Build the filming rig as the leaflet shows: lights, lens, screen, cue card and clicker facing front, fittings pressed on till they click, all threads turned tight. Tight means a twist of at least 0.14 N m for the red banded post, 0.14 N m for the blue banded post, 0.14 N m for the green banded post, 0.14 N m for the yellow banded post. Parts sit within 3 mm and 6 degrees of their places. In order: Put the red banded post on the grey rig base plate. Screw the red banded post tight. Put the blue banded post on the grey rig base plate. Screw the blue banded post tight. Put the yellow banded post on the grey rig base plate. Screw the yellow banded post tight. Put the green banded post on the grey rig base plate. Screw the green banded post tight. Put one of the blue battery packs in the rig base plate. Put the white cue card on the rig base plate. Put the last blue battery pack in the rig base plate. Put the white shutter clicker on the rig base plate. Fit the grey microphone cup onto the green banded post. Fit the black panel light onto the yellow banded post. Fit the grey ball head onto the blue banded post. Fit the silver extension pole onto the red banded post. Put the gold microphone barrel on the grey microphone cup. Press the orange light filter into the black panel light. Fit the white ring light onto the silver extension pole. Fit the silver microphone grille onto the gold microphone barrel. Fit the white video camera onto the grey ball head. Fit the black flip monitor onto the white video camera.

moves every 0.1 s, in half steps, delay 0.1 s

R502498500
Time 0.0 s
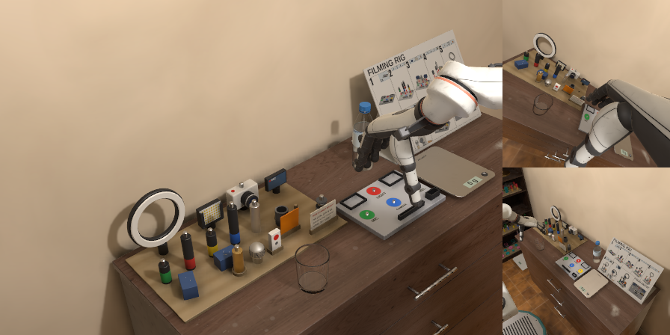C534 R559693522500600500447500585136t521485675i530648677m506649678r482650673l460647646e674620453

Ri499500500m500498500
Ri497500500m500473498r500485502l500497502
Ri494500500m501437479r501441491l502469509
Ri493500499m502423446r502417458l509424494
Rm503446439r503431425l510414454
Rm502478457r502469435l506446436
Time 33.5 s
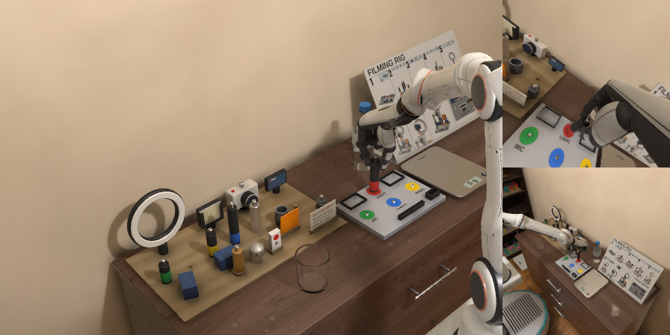C534 R569736605500600500438500578008t516546677i527586679m510563599r486559588l469558579e600626489

Rt504499499i498501499
Rt502496500i499504500
R500498498t500496500i501504500
Rt494498500i506501500
Rt487503500i512498500
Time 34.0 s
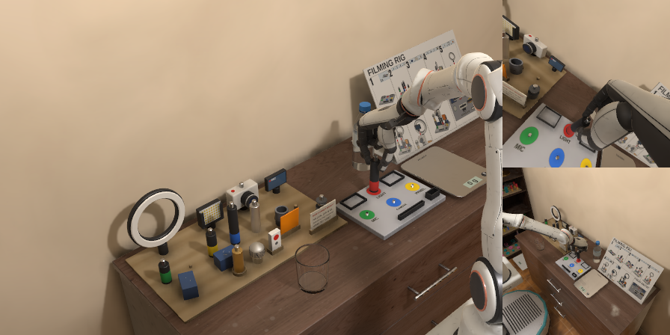C534 R569736605500600500438500578014t522542676i522590678m510563599r486559588l469558579e600626489

Rt484507500i515493500
Rt487509500i511492500
Rt495509499i504492499
Rt503509499i497491498
Rt508509499i495491498
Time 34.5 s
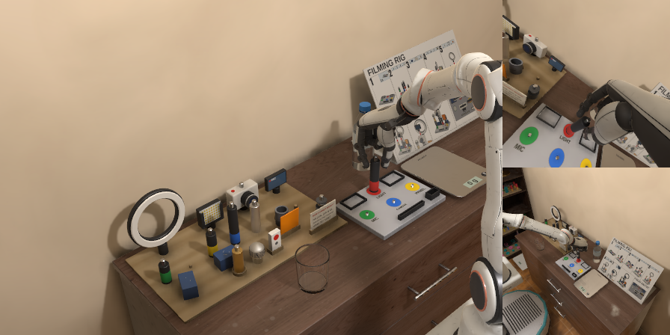C534 R569737605500600500438500578001t503550676i540582678m510563599r486559588l469558579e600627489

Rt509505500
Ri496494498
Rt509504500i496495498
Rt510504499i494495498
Rt511504498i493495497
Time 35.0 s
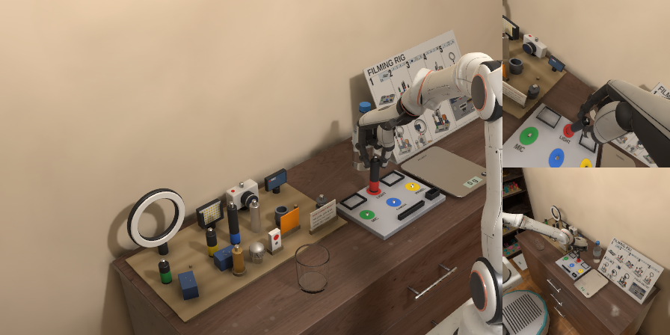C534 R569736605500600500438500578000t507551676i536581678m510563599r486559588l469558579e600626489

Rt513505498i493495497
Rt512506498i493494497
Rt511508498i494493497
Rt510509498
Rt505500500i497500500
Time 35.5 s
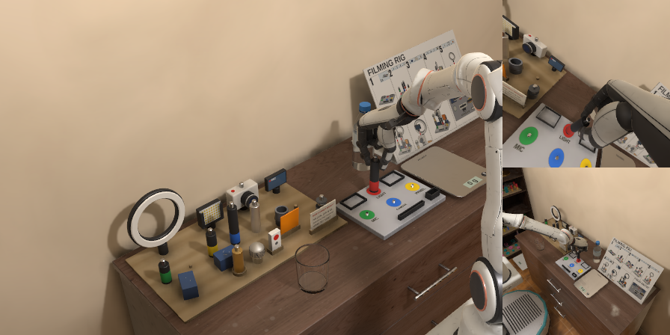C534 R569737605500600500438500578008t517545677i525586678m510563599r486559588l469558579e600627489

Rt503497500i499503500
Rt502496499i500504500
Rt497497499i503502499
Rt490501500i510500500
Rt484505500i514495500
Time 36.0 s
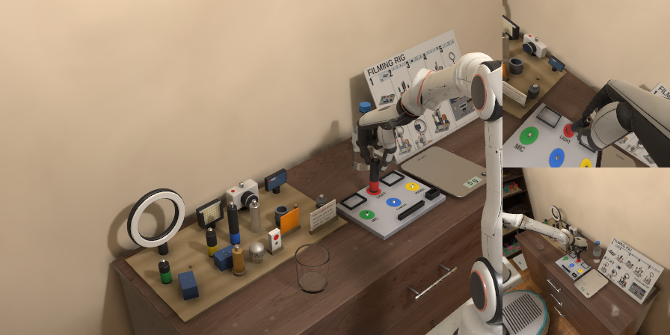C534 R569737605500600500438500578014t521541676i523590678m510563599r486559588l469558579e600627489

Rt485509500i514492500
Rt492509500i507492500
Rt501509500i500492499
Rt506509499i495491498
Rt507508499i495491498
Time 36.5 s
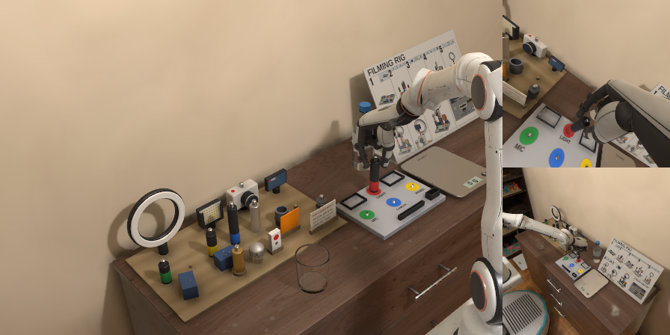C534 R569737605500600500438500578000t504551677i539581678m510563599r486559588l469558579e600627489

Rt508505499i496494498
Rt509504499i496495498
Rt510504499i495495498
Rt511504499i494495498
Rt512505498i493495497
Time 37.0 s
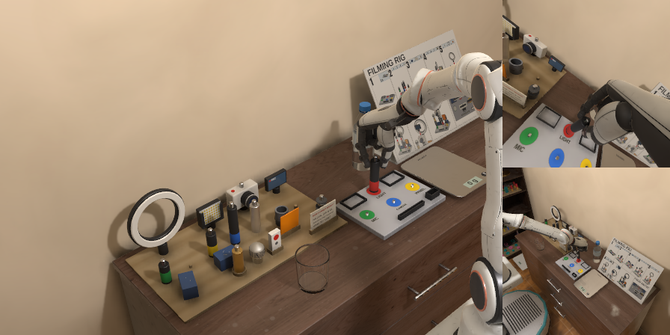C534 R569737605500600500438500578001t508550676i535582678m510563599r486559588l469558579e600627489

Rt512506498i493494497
Rt512508498i494493497
Rt510509497i495492497
Rt508509497
R500498496t504499500i498502500
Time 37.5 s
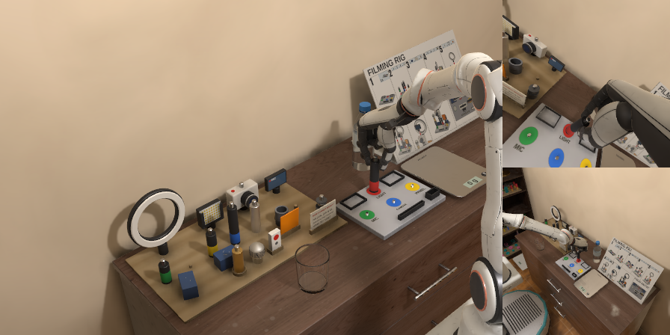C534 R569737605500600500438500578009t519545677i524586678m510563599r486559588l469558579e600627489

Rt502496500i500504500
Rt500496500i502504500
Rt492499500i507501500
Rt486504500i513497500
Rt484508500i515493500
